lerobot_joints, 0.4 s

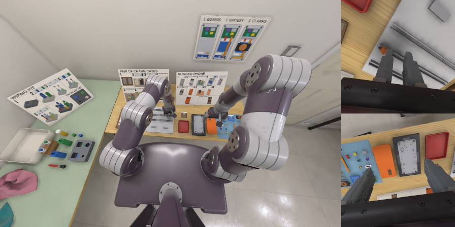R joints 11 8 36 117 0 19 -11, 336 -243 1050, 0 0 -100, 0 100 0, 94. L joints -20 68 12 82 -2 18 44, 463 45 855, 0 1 -100, -38 93 1, 22. Torso joints 849. Base. Camera 8 2 1707, 48 3 -88, 6 -100 0
{"right_j1.pos": 10.9, "right_j2.pos": 8.0, "right_j3.pos": 36.3, "right_j4.pos": 116.7, "right_j5.pos": -0.1, "right_j6.pos": 19.1, "right_j7.pos": -10.7, "right_grip.pos": 100, "left_j1.pos": -20.0, "left_j2.pos": 67.7, "left_j3.pos": 12.0, "left_j4.pos": 82.2, "left_j5.pos": -2.0, "left_j6.pos": 17.9, "left_j7.pos": 44.0, "left_grip.pos": 24, "t1.pos": 848.7, "forward.pos": 0.0, "left.pos": 0.0, "turn_left.pos": 0.0}

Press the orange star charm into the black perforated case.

{"right_j1.pos": 10.9, "right_j2.pos": 8.0, "right_j3.pos": 36.3, "right_j4.pos": 116.6, "right_j5.pos": 0.0, "right_j6.pos": 19.1, "right_j7.pos": -11.0, "right_grip.pos": 100, "left_j1.pos": -22.8, "left_j2.pos": 72.0, "left_j3.pos": 10.3, "left_j4.pos": 76.6, "left_j5.pos": -1.2, "left_j6.pos": 20.6, "left_j7.pos": 49.5, "left_grip.pos": 24, "t1.pos": 848.7, "forward.pos": 0.0, "left.pos": 0.0, "turn_left.pos": 0.0}
